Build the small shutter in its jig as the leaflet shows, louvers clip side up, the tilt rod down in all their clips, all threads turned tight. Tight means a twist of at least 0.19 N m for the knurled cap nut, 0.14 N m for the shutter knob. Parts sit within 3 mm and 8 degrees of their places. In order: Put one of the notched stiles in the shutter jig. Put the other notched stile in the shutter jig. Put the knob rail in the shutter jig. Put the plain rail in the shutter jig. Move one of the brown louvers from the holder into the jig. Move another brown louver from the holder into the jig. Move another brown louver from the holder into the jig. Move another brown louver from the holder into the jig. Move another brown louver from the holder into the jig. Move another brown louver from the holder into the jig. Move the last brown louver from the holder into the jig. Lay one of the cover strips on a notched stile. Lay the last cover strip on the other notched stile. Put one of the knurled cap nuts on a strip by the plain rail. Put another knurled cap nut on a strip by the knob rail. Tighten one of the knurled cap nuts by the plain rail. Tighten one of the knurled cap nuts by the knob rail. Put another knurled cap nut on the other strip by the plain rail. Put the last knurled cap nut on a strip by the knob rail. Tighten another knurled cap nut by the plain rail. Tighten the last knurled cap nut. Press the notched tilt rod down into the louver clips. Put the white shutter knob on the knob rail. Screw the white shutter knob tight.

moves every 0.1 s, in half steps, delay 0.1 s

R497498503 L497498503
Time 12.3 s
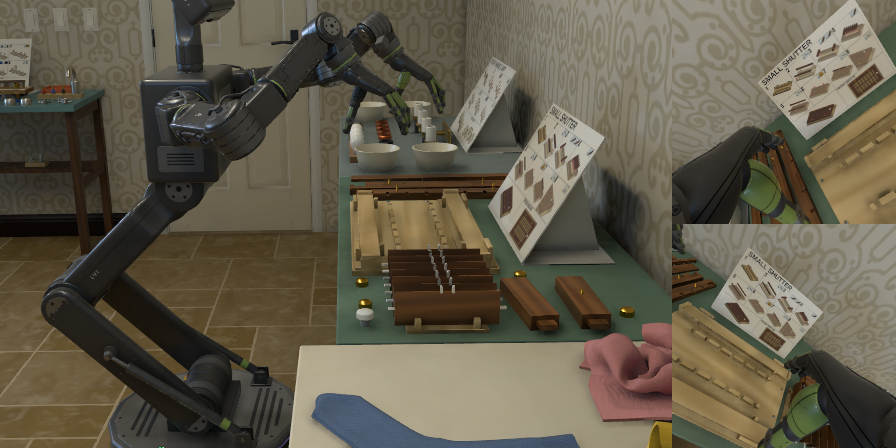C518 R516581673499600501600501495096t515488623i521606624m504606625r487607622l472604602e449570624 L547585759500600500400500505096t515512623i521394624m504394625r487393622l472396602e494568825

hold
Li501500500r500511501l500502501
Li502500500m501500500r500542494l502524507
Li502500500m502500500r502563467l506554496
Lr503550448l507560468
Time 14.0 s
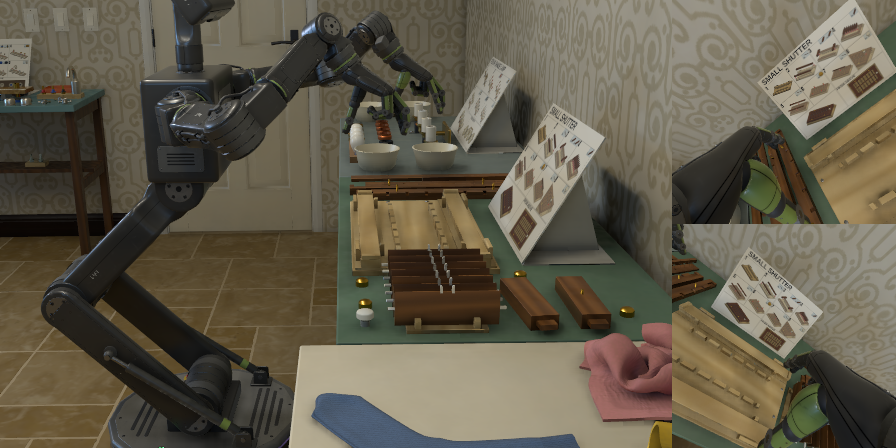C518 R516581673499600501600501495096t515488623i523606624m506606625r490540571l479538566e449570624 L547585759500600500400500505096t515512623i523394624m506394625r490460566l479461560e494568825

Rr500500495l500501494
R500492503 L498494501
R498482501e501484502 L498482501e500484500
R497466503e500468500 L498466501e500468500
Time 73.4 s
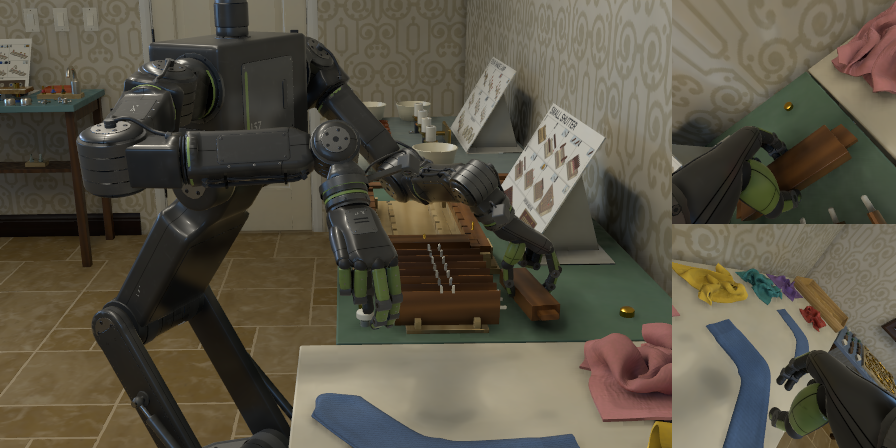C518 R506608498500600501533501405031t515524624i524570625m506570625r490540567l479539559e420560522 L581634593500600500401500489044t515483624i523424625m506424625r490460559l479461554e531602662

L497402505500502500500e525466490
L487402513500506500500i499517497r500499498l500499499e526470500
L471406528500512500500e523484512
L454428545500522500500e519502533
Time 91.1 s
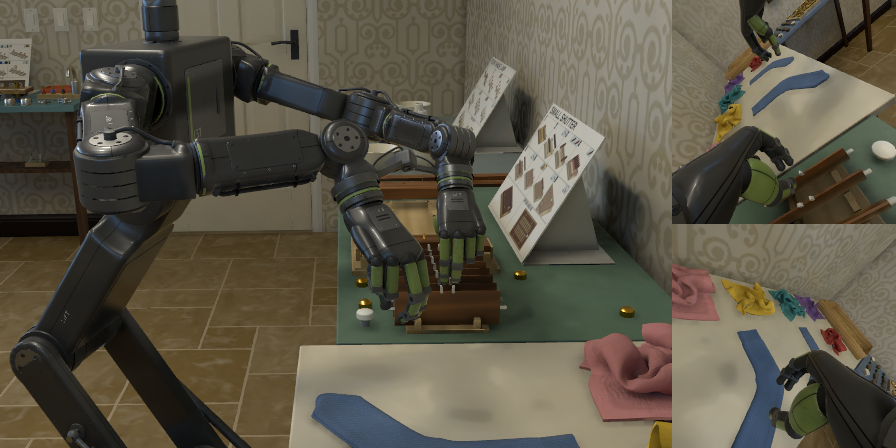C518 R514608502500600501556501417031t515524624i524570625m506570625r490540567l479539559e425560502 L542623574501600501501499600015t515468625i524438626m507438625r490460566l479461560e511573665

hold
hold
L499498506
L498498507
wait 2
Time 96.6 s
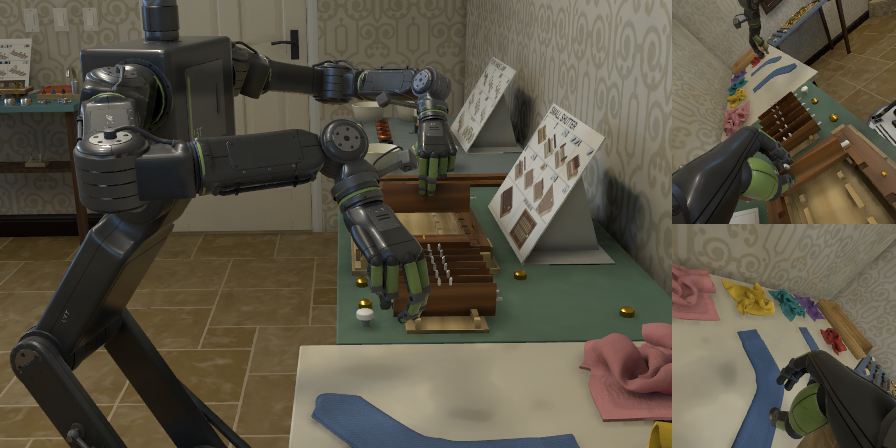C518 R514608502500600501556501417031t515524624i524570625m506570625r490540567l479539559e424560502 L542609661499600500501500600004t515462625i524444626m507443625r490457556l478458550e495566737

L500498605
L500498605
L500498602
L500498602501500502500
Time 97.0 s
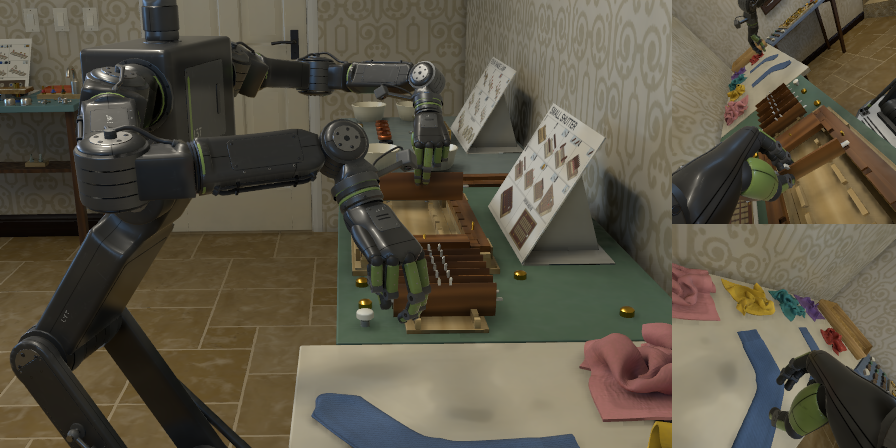C518 R514608502500600500556501417031t515524624i524570625m506570625r490540567l479539559e425560502 L542609687499600500501500600004t515462625i524444626m507443625r490457556l478458550e482562749

L499498604
L499498604
L499498604
L500498602t504481493
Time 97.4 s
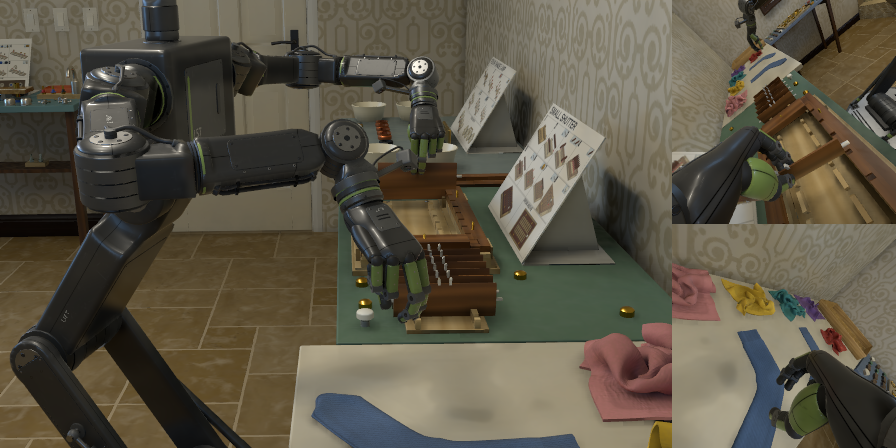C518 R514608502500600500556501417031t515524624i524570625m506570625r490540567l479539559e425560503 L542609710498600500501500600004t515462625i524444626m507443625r490457556l478458550e475559754

L500498602501500502500
L499502601
L499508601
L498524584
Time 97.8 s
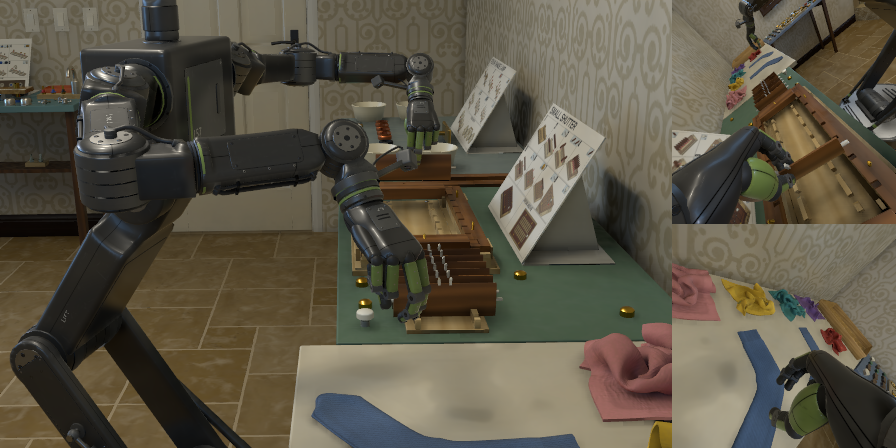C518 R514608503500600500556501417031t515524624i524570625m506570625r490540567l479539559e425560503 L542610733498600500501500600004t515462625i524444626m507443625r490457556l478458550e474558755

L499546552e517510492
L499552524501502502500e517512489
L499538506
L497522500
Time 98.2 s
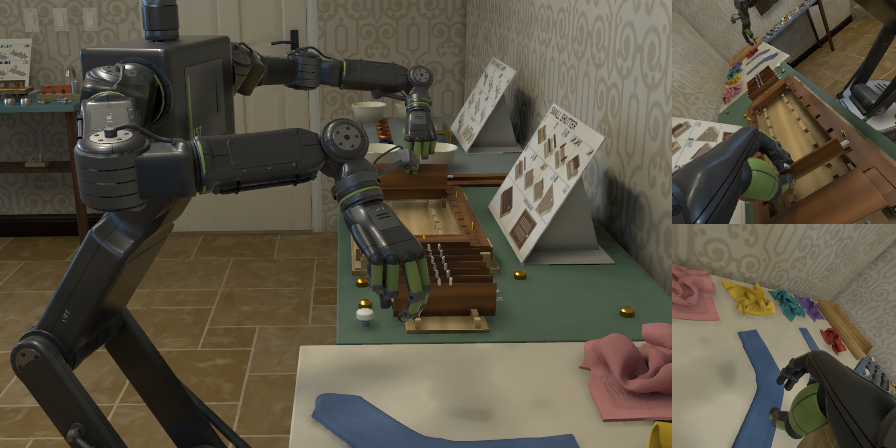C518 R514608503500600500556500417031t515524624i524570625m506570625r490540567l479539559e425560503 L542620741497600500502500600004t515462625i524444626m507443625r490457556l478458550e477560753

hold
hold
hold
hold
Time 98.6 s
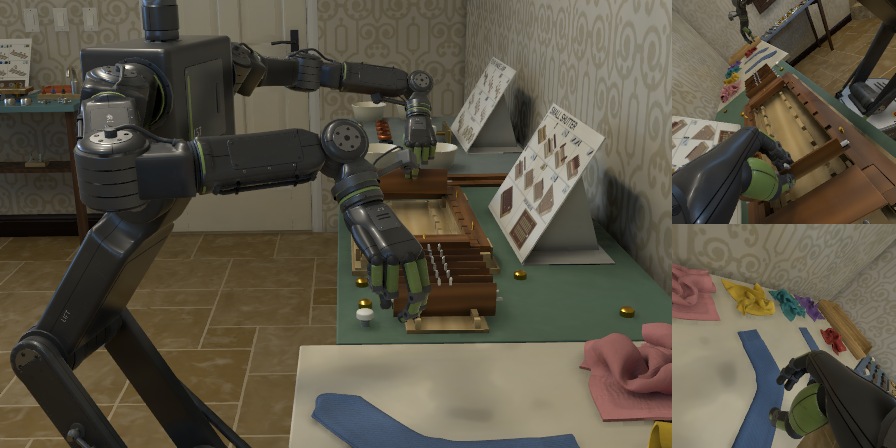C518 R514608503500600500556500417031t515524624i524570625m506570625r490540567l479539559e425560503 L542621741497600501502499600004t515462625i524444626m507443625r490457556l478458550e477561753

hold
hold
L498496494
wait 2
L499498498
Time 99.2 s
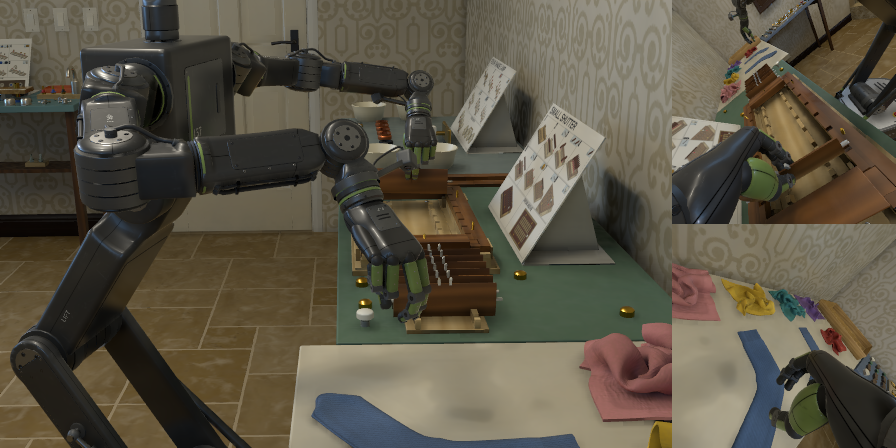C518 R514608503500600500556500417031t515524624i524570625m506570625r490540567l479539559e425560503 L542621740497600501502499600004t515462625i524444626m507443625r490457556l478458550e476561753

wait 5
L497498497503498500500
L497500497504494502500
L497502497504494502500
L497502497504496502500
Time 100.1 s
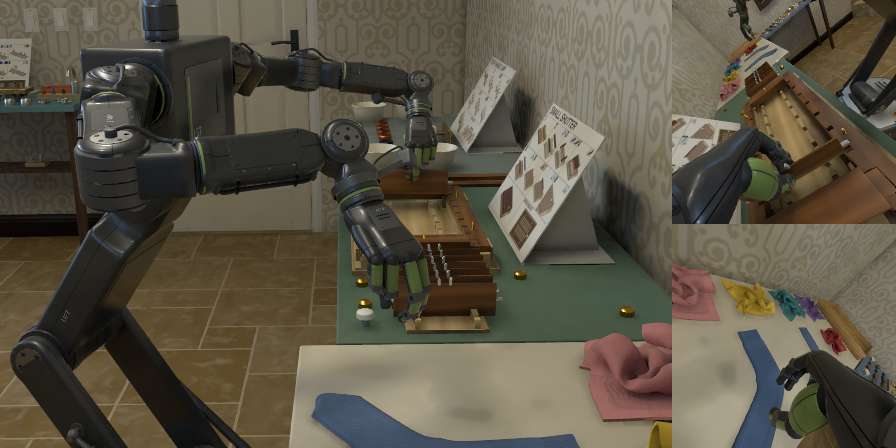C518 R514608503500600500556500417031t515524624i524570625m506570625r490540567l479539559e425560503 L542622740496600503499497600004t515462625i524444626m507443625r490457556l478458550e476560753

L497502497
L499502498
L499506498
L499508498
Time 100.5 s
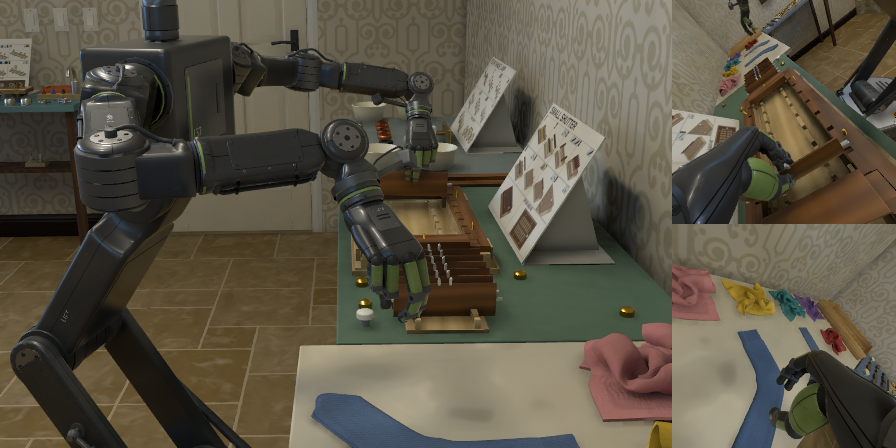C518 R514608503500600500556500417031t515524624i524570625m506570625r490540567l479539559e425560503 L542623740495600504498496600004t515462625i524444626m507443625r490457556l478458550e476561753

L499504498
L502500499
L502502499
L499506498
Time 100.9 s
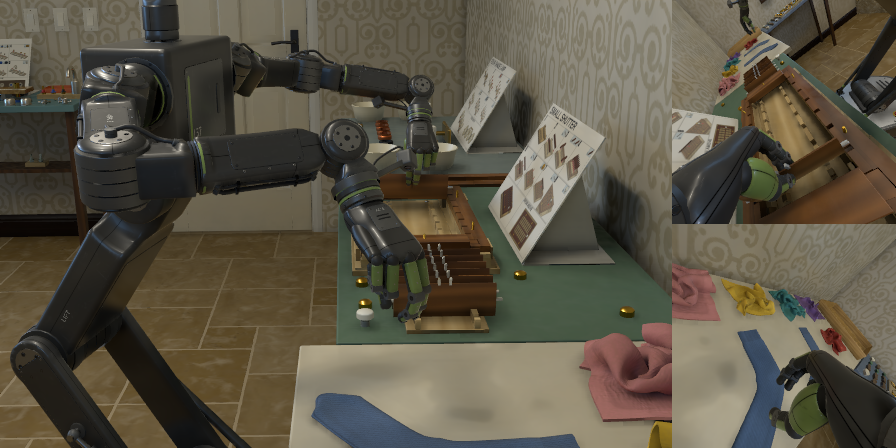C518 R514608503500600500556500417031t515524624i524570625m506570625r490540567l479539559e425560503 L543624740495600504498496600004t515462625i524444626m507443625r490457556l478458550e477562752

L496506501
L494502499
L494504499
L497506500
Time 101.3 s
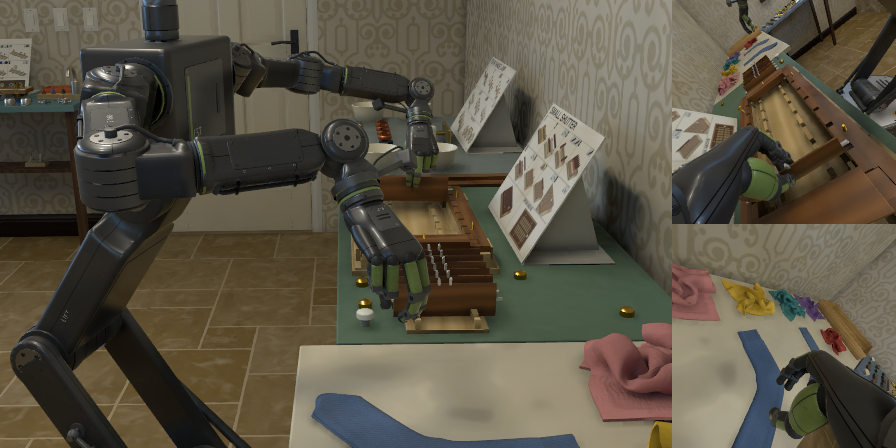C518 R514608503500600500556500417031t515524624i524570625m506570625r490540567l479539559e425560503 L543626740495600504498496600004t515462625i524444626m507443625r490457556l478458550e477562752

L500504500
L502502499
L500504497
L499506498500500497500
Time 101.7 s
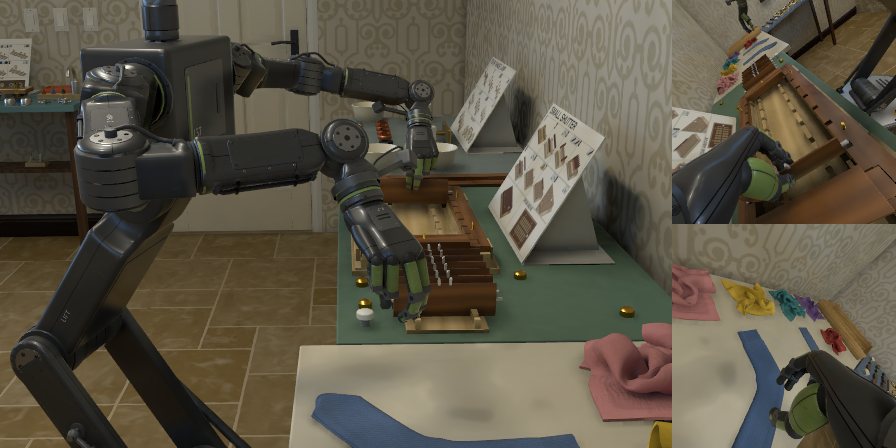C518 R514608503500600500556500417031t515524624i524570625m506570625r490540567l479539559e425560503 L543628740495600504498496600004t515462625i524444626m507443625r490457556l478458550e477563752

L494508499501500494500
L493508501501498494500
L494508499
L496506498499500498500
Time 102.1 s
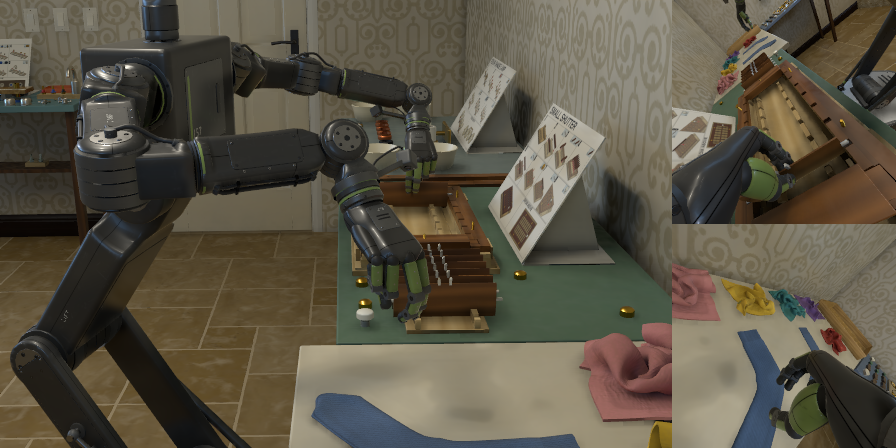C518 R514608503500600500556500417031t515524624i524570625m506570625r490540567l479539559e425560503 L542630740498600504497496600004t515462625i524444626m507443625r490457556l478458550e476562753

L497504500
hold
hold
hold
hold
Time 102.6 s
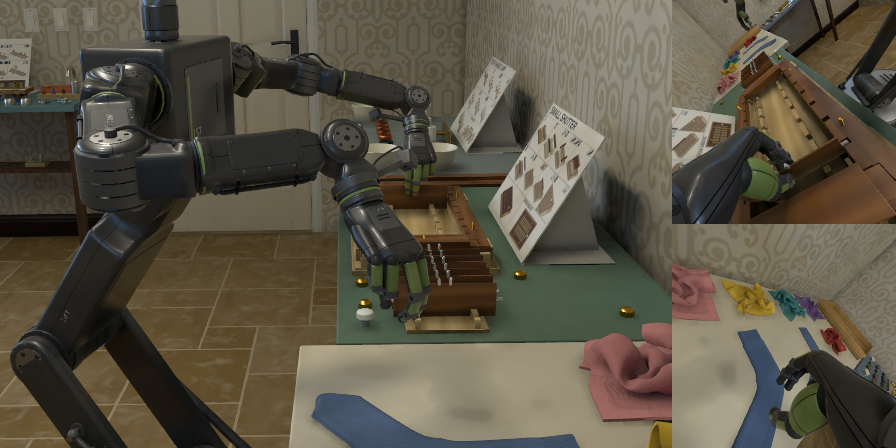C518 R514608502500600500556501417031t515524624i524570625m506570625r490540567l479539559e425560503 L542631740499600504498496600004t515462625i524444626m507443625r490457556l478458550e476563753

hold
L497500500
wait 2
Lt502486495i499508497m499507497
Lt501495498i500503499m499502499
Lt500501500i500499500m500499500
Lt500503500i500497500m500497500
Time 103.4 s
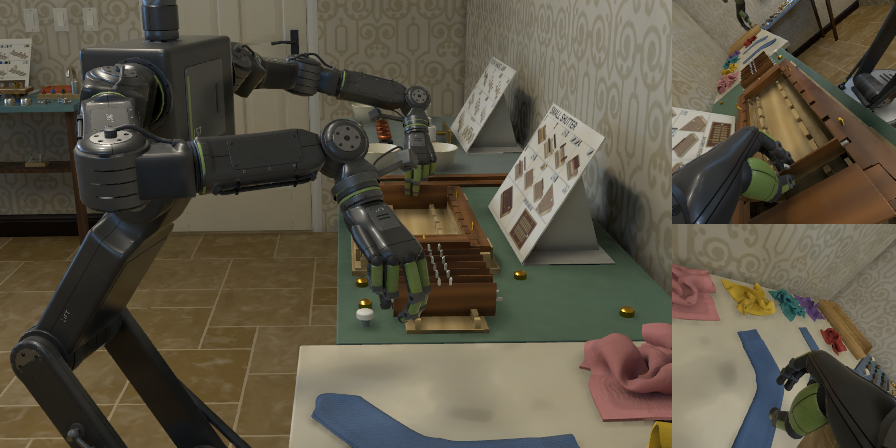C518 R514608502500600500556501417031t515524624i524570625m506570625r490540567l479539559e425560503 L542631740498600504498496600006t515464625i525443626m507442625r490457556l478458550e476563753

Lt500504500i500495500m501495500
Lt500505500i500494500m500494500r500502504l500502504
Lt500503500i499496500m500498500r500501503l500501503
Li499499500m499500500r500502507l501502505
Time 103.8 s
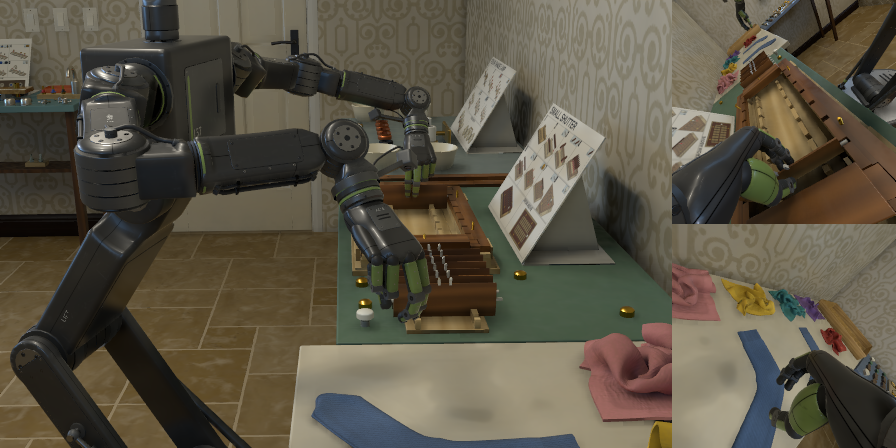C518 R514608503500600500556500417031t515524624i524570625m506570625r490540567l479539559e425560503 L542631740498600504498496600017t515469625i524437626m507437625r490458558l478459553e476563753

L497494500t500499500r500501504l501501502
L497482500r500500504l500500502
L499466498i500501499r500500502l500500502
L499444498r500500502
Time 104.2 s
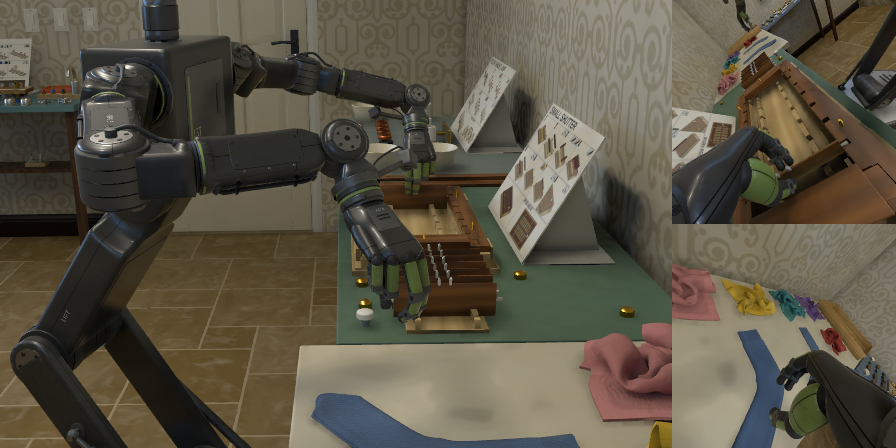C518 R514608503500600500556500417031t515524624i524570625m506570625r490540567l479539559e425560503 L542628740498600504498496600015t515468625i524438626m506438625r490459563l478460556e475562754

L498428494r500500502
L497438461r500500502l501500502
L497460423r500501501
L498482402r500501501
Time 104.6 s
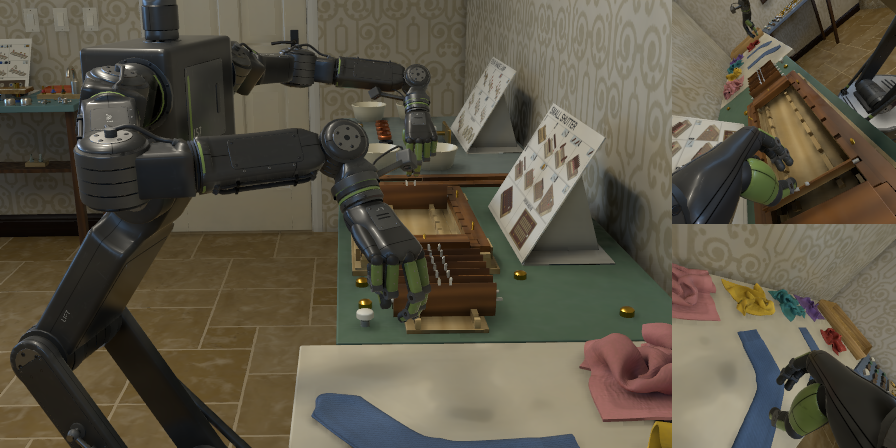C518 R514607503500600500556500417031t515524624i524570625m506570625r490540567l479539559e425560503 L542616731498600504498496600015t515468625i524439625m506438625r490459566l479460559e473558755

L499494393499502498500
L496498393
L495498394e521506488
L496496393
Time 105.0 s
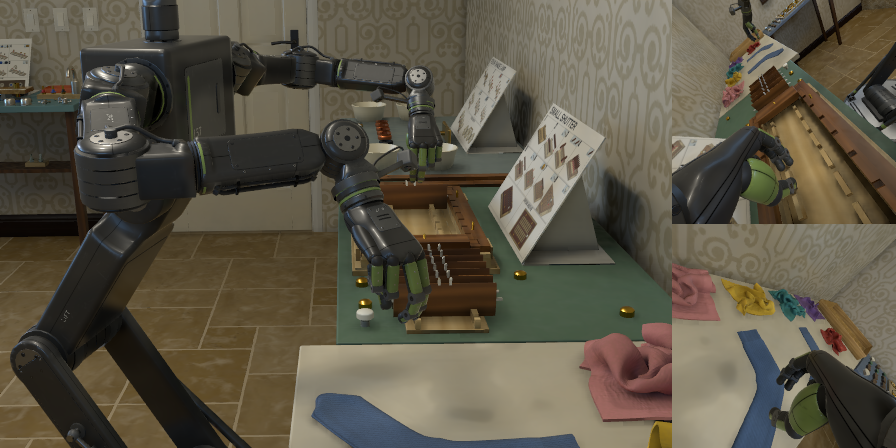C518 R514608502500600500556501417031t515524624i524570625m506570625r490540567l479539559e425560503 L542616708499600504499496600015t515468625i524439625m506438625r490460566l479460559e476559753

L497496394
L496498393497500500500
L497498394
L497498394499502498500
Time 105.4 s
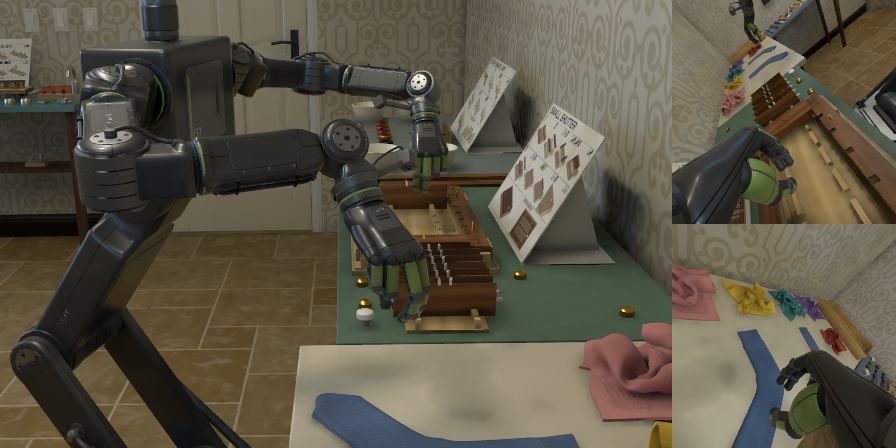C518 R514608502500600500556501417031t515524624i524570625m506570625r490540567l479539559e425560503 L542616687499600503499497600015t515468625i524439625m506438625r490460566l479460559e481562750

L497498394499502498500
L497496394e546514455
L496496396
L496496396
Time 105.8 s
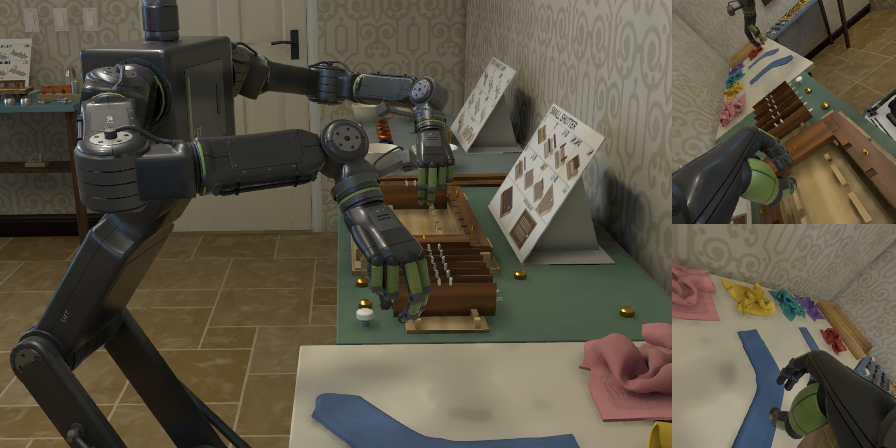C518 R514608502500600500556501417031t515524624i524570625m506570625r490540567l479539559e425560503 L542615664499600503499497600015t515468625i524439625m506438625r490460566l479460559e491567740

L496498393499502498500
L497498394
L497498397
L499498396
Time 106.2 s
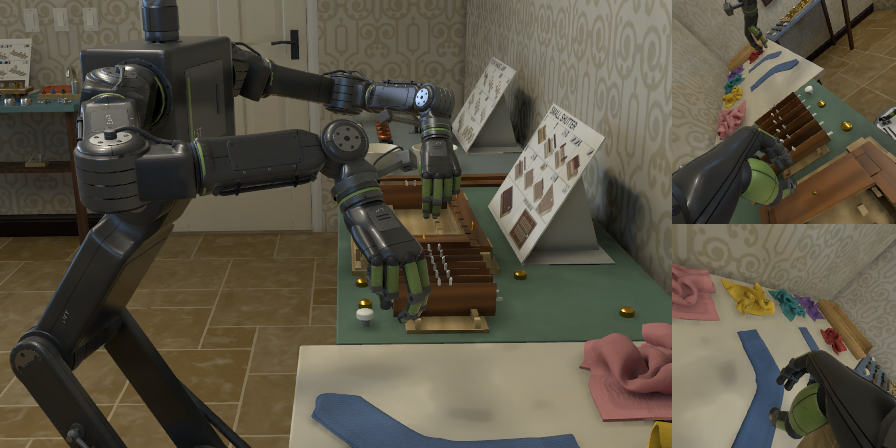C518 R514608502500600500556501417031t515524624i524570625m506570625r490540567l479539559e425560502 L542615637499600502500498600015t515468625i524439625m506438625r490460566l479460559e504572722

L497498394e536504420
L496498396497500497500e532502415
L497496397e527502412
L496498396497502500500e522502406
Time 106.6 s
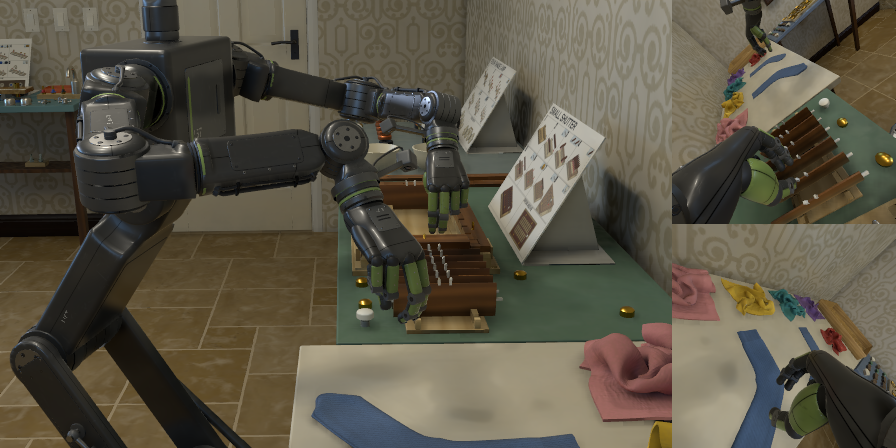C518 R514608502500600501556501417031t515524624i524570625m506570625r490540567l479539559e425560502 L542615617500600502500498600015t515468625i524439625m506438625r490460566l479460559e510572709

L496498396e516500402
L497498397e510500400
L498498402e504496402
L497514420e496502418
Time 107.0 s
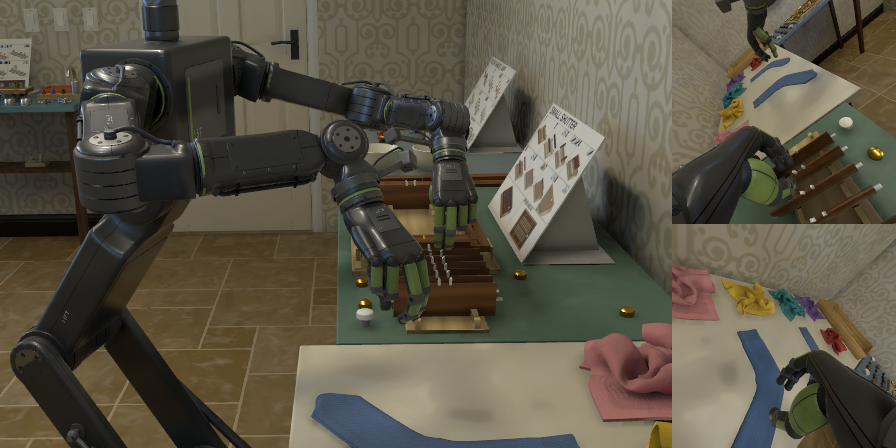C518 R514608502500600501556501417031t515524624i524570625m506570625r490540567l479539559e424560502 L542616590500600501501499600015t515468625i524439625m506438625r490460566l479460559e514572682

L499530447
L498532476
L497526497
L498514504
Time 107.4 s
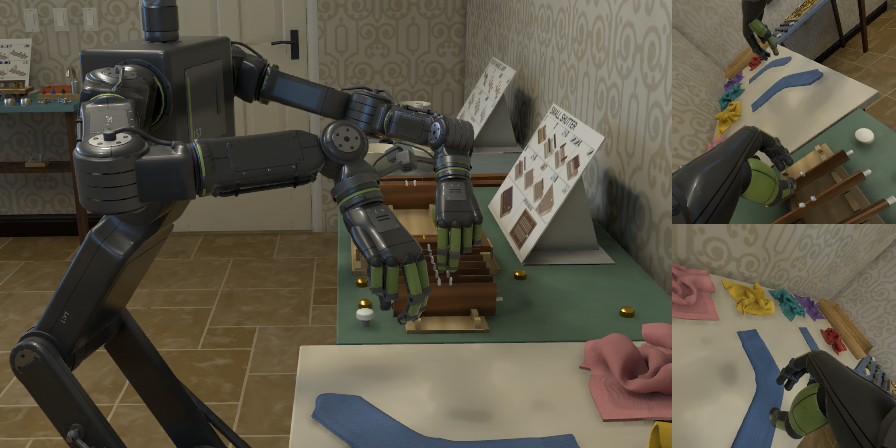C518 R514608502500600501556501417031t515524624i524570625m506570625r490540567l479539559e425560502 L542622583500600501501499600015t515468625i524439625m506438625r490460566l479460559e512574674

L500502503499500498500
hold
L497498503
hold
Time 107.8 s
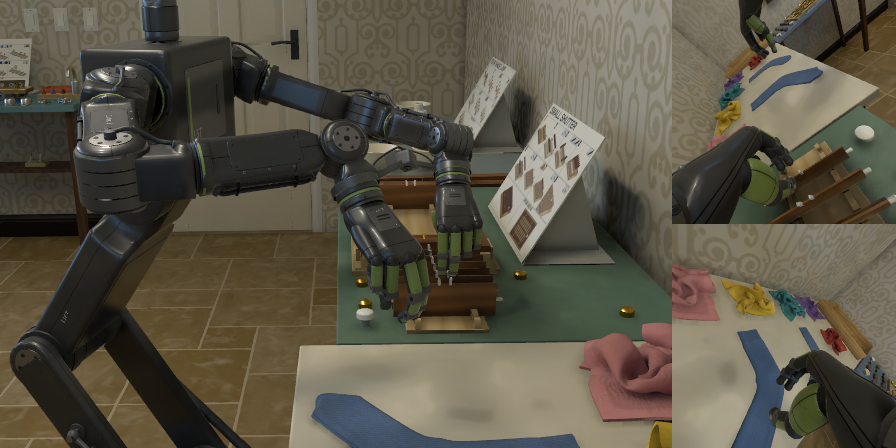C518 R514608502500600501556501417031t515524624i524570625m506570625r490540567l479539559e424560502 L542623583500600501501499600015t515468625i524439625m506438625r490460566l479460559e512575674

hold
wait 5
L500496503
L501496504
hold
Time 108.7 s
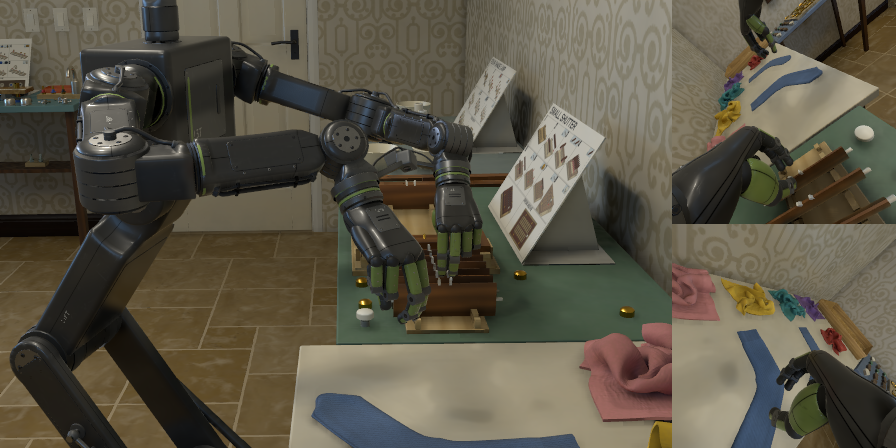C518 R514608502500600501556501417031t515524624i524570625m506570625r490540567l479539559e424560502 L542623583500600501501499600015t515468625i524439625m506438625r490460566l479460559e512575674

L498498504
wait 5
L498500504
L498506504
L498514504
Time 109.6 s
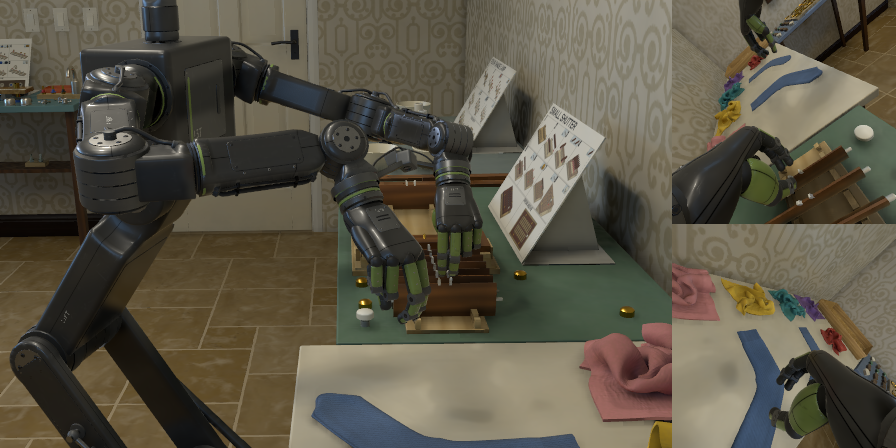C518 R514608502500600501556501417031t515524624i524570625m506570625r490540567l479539559e424560502 L542623583500600501501499600015t515468625i524439625m506438625r490460566l479460559e512575675

L498522504
L497526503
L498524501
L500524503
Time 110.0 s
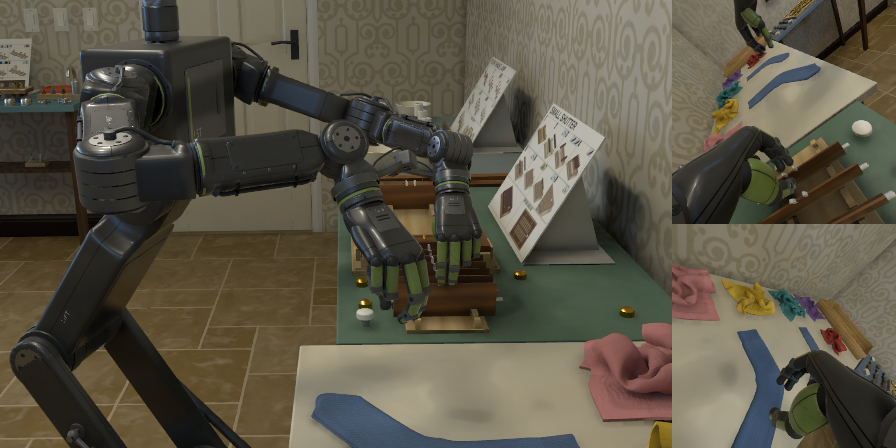C518 R514608502500600501556501417031t515524624i524570625m506570625r490540567l479539559e424560502 L542628583500600501501499600015t515468625i524439625m506438625r490460566l479460559e511577674

L498522504
L497516503
L498510501
hold
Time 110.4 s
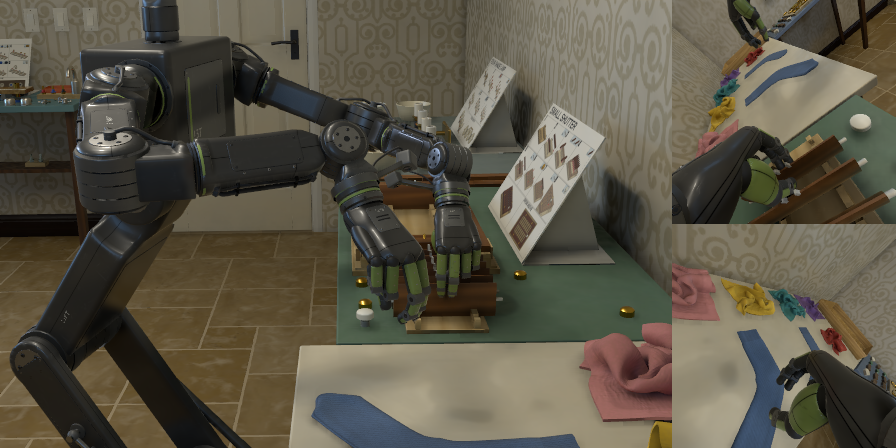C518 R514608502500600501556501417031t515524624i524570625m506570625r490540567l479539559e424560502 L542633583500600501501499600015t515468625i524439625m506438625r490460566l479460559e510580674

hold
hold
Lt500493499i500504500m500505500
hold
Li500504500m500505500
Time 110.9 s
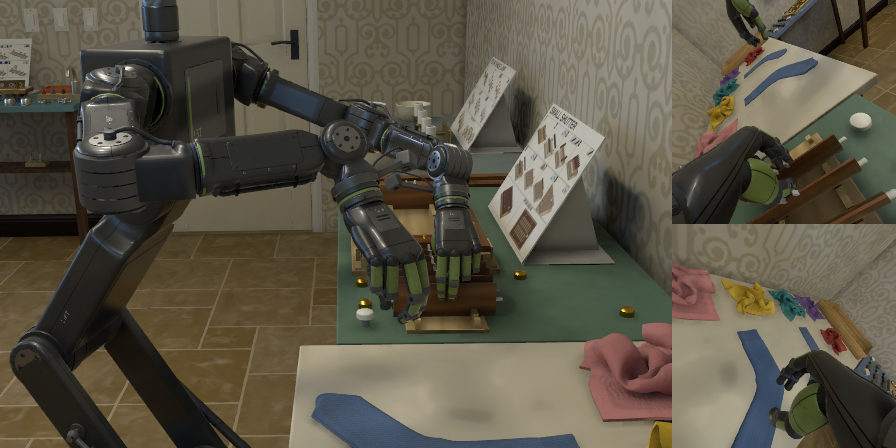C518 R514608502500600501556501417031t515524624i524570625m506570625r490540567l479539559e425560502 L542634583500600501501499600009t515464625i524441625m506440626r490460566l479460559e510580673

Lt500501500i500503500m500501500
Lt501494498i499502499m500503498r500500499
Lt502487496i499505498m500506497r500500497l500500498
Lt502482493i499506497m499508496
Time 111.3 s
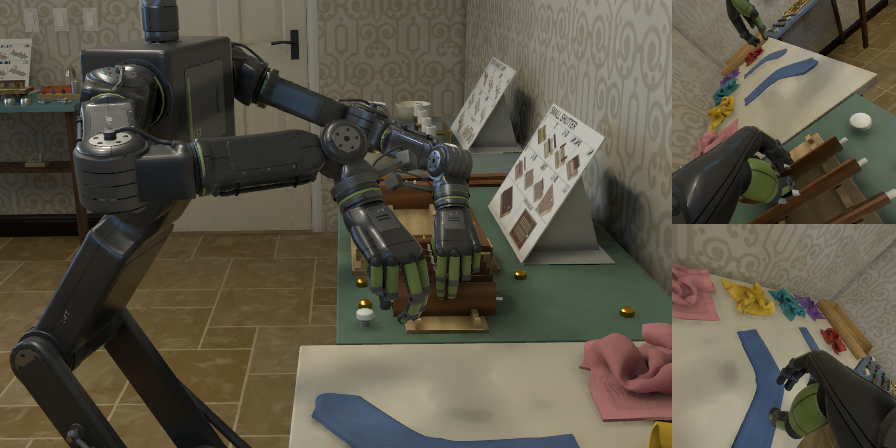C518 R514608502500600501556501417031t515524624i524570625m506570625r490540567l479539559e425560502 L542634583500600501501499600007t515464624i524443625m506442625r490460566l479460559e510580673

Lr500500497l501500497
L498490501i499508497r500500497
L497476503r500500497l501499498
L498454504r500500497l500500498
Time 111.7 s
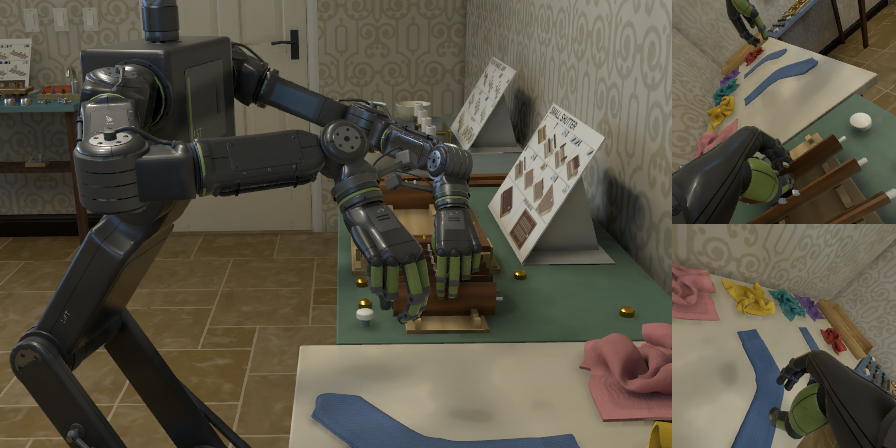C518 R514608502500600501556501417031t515524624i524570625m506570625r490540567l479539559e425560502 L542633583500600501501499600004t515461624i524442625m506442625r490460562l479460556e510579674

L500432503e512464506
L498414507r500499497l500500498e515456509
L498406520e515456519
L499420544e513466541
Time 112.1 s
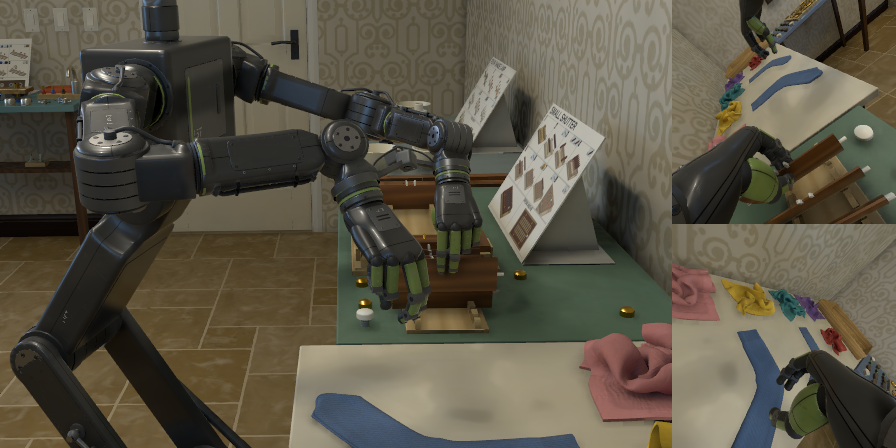C518 R514608502500600501556501417031t515524624i524570625m506570625r490540567l479539559e424560502 L542617584501600501501499600004t515461624i524443625m506442625r490459559l479460553e514571677

L500452577r500499498l500499498e507484569
L500482600e499500588
L500494608e491506594
L498500607500502503500r499499499l500499499e486506588
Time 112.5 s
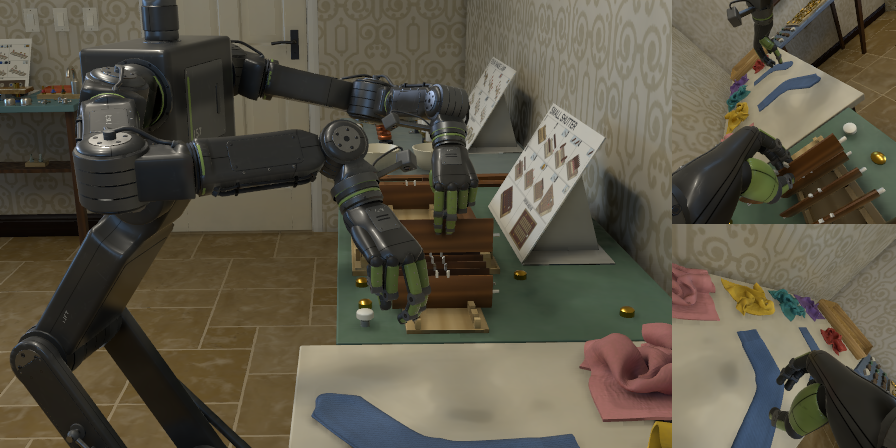C518 R514608502500600501556501417031t515524624i524570625m506570625r490540567l479539559e425560502 L542608601501600500501500600004t515461624i524443625m506442625r490458556l478459551e513569696

L498498607e480502587
L500498605
L501500607
L501500607
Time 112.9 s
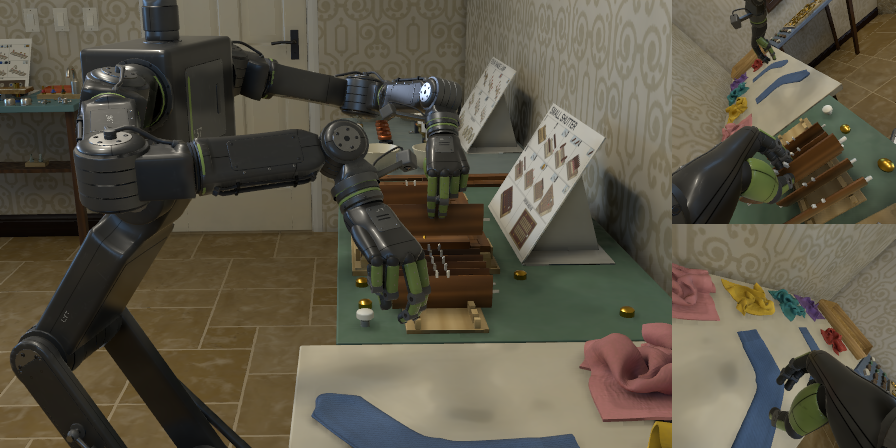C518 R514608502500600501556501417031t515524624i524570625m506570625r490540567l479539559e424560502 L542608624500600500502500600004t515461624i524443625m506442625r490458556l478458551e508570715

L500500608
L500498605500500503500
L500498605e460484565
L500498605501500502500t501485495i498508497r500499500
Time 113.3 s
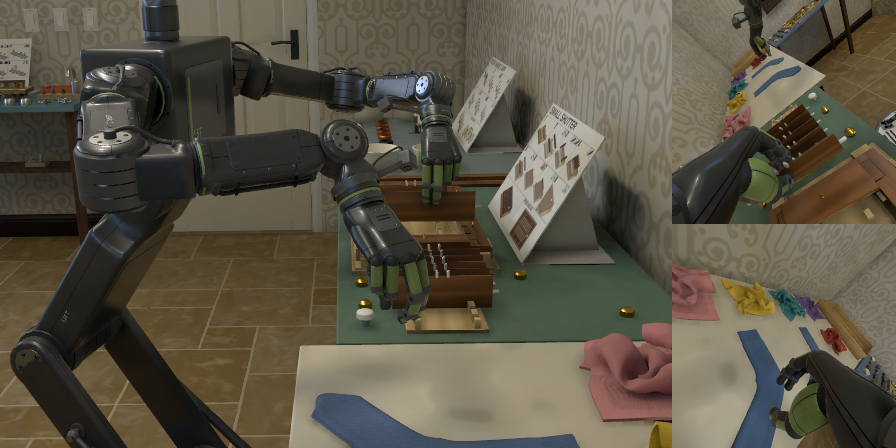C518 R514608502500600501556501417031t515524624i524570625m506570625r490540567l479539559e424560502 L542609645500600500502500600004t515461624i524443625m506442625r490458556l478458551e501569728

L500498605
L499498604501500502500
L500498605
L500498605
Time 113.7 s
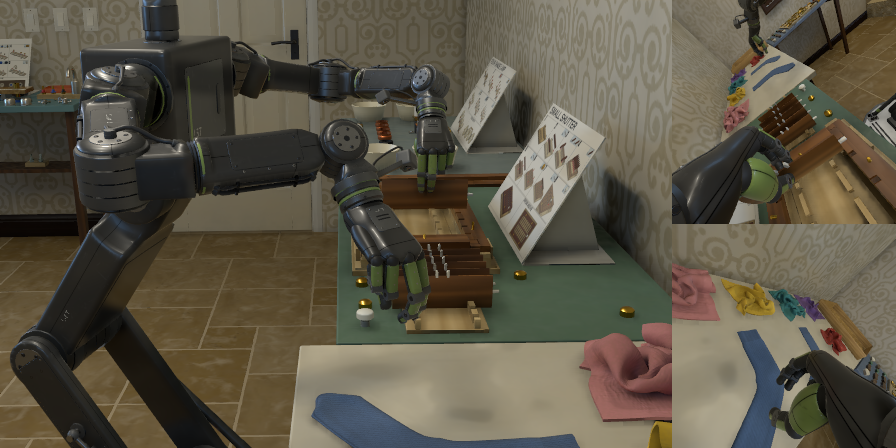C518 R514608502500600501556501417031t515524624i524570625m506570625r490540567l479539559e424560502 L542609668499600500502500600004t515462624i524442625m506442625r490457556l478458550e491565741

L500500605
L500498605501500502500
L500498605
L500498605
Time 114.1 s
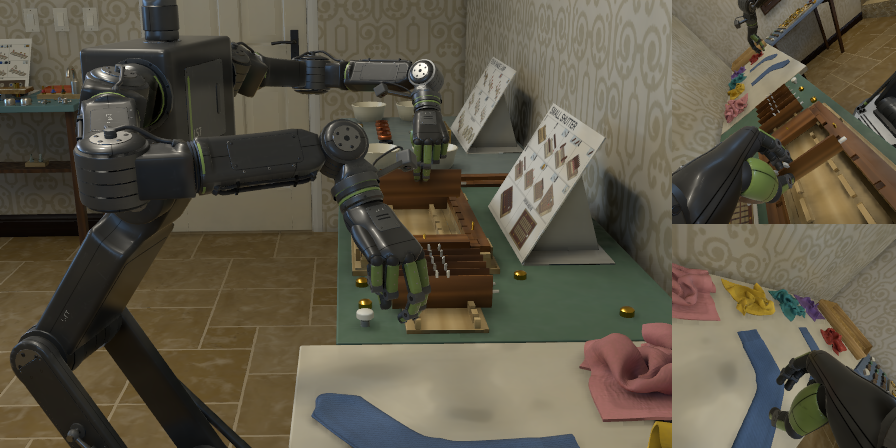C518 R514608502500600500556501417031t515524624i524570625m506570625r490540567l479539559e425560503 L542609691498600501502499600004t515462624i524442625m506442625r490457556l478458550e481562750

L499498604
L499502604501500502500
L499506601
L500524582
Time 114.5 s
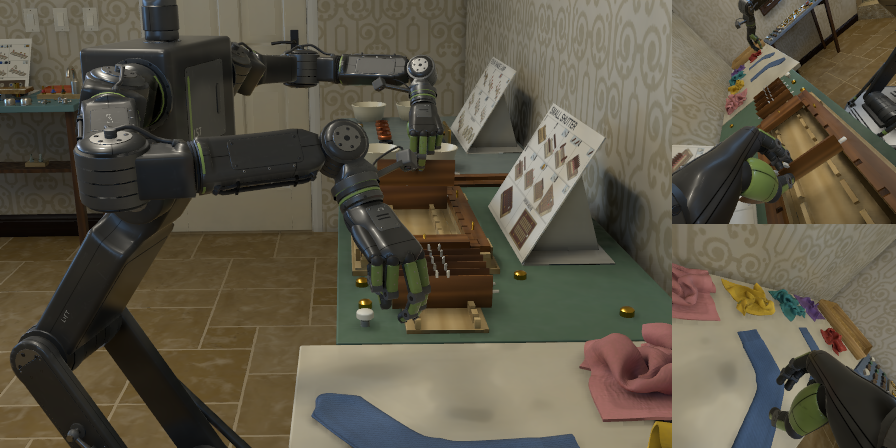C518 R514608502500600500556501417031t515524624i524570625m506570625r490540567l479539559e425560503 L542609718498600501502499600004t515462624i524442625m506442625r490457556l478458550e474558754

L499546552
L497552525
L499540508e509506495
L497522500500500500500
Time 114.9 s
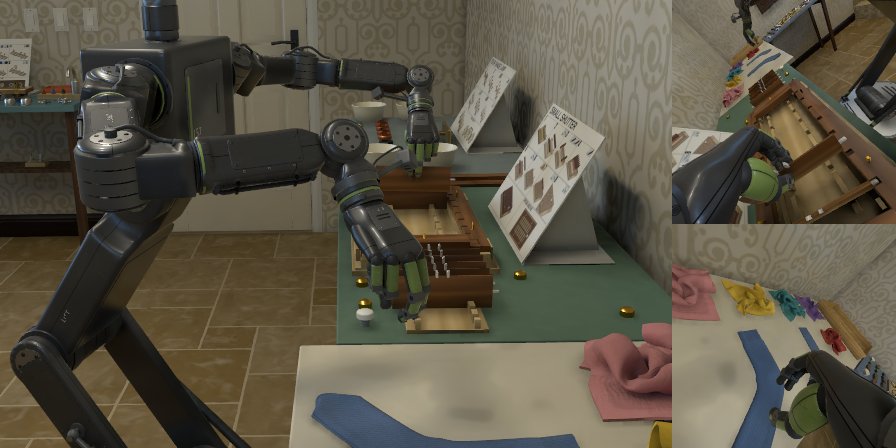C518 R514608503500600500556500417031t515524624i524570625m506570625r490540567l479539559e425560503 L542619728497600501502499600004t515462624i524442625m506442625r490457556l478458550e475560754

L497506497
hold
hold
hold
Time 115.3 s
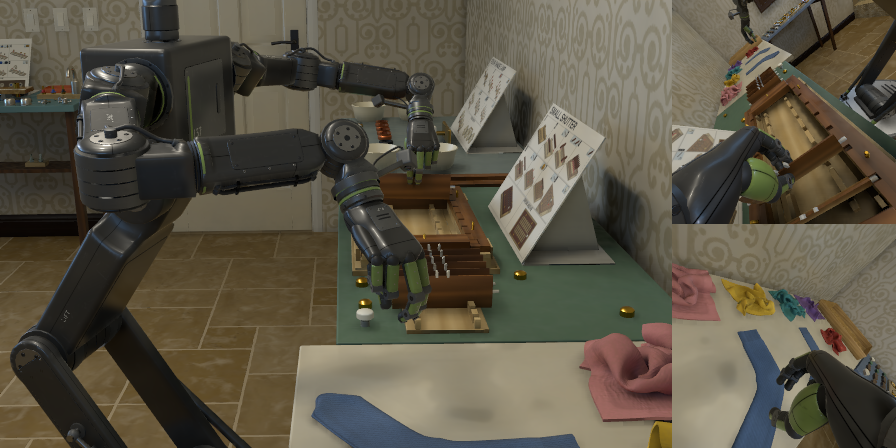C518 R514608503500600500556500417031t515524624i524570625m506570625r490540567l479539559e425560503 L542621728497600501502499600004t515462624i524442625m506442625r490457556l478458550e475560754

hold
hold
L497496497
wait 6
L497502497500502500500
L497504497
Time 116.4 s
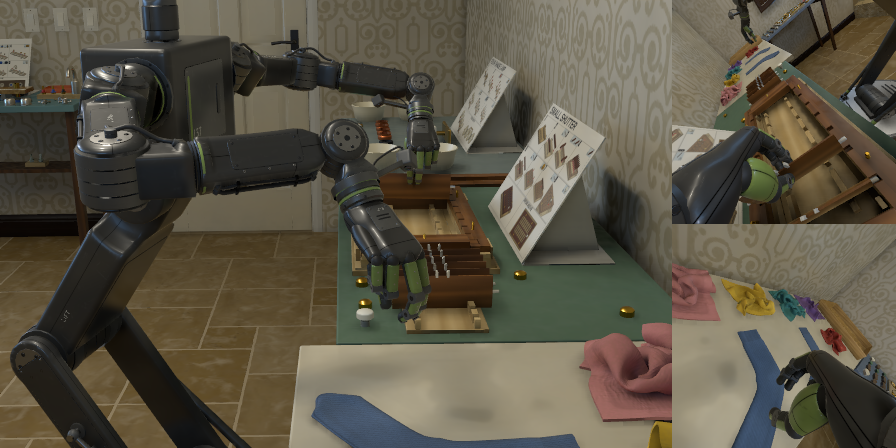C518 R514608503500600500556500417031t515524624i524570625m506570625r490540567l479539559e425560503 L542621727497600501502499600004t515462624i524442625m506442625r490457556l478458550e475560754

L497506497503502500500
L497504500
L497506500500500500500
L497508500
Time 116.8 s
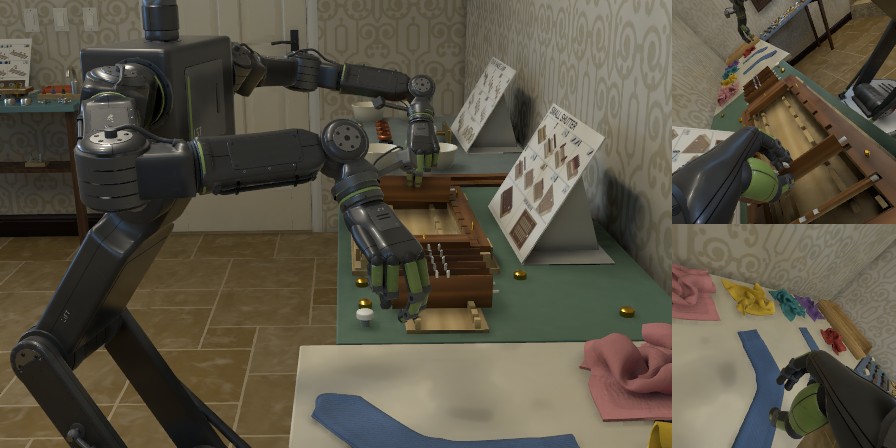C518 R514608503500600500556501417031t515524624i524570625m506570625r490540567l479539559e425560503 L542623727497600502503498600004t515462624i524442625m506442625r490457556l478458550e476561753

L499506498
L502502499
L502504499
L500506500
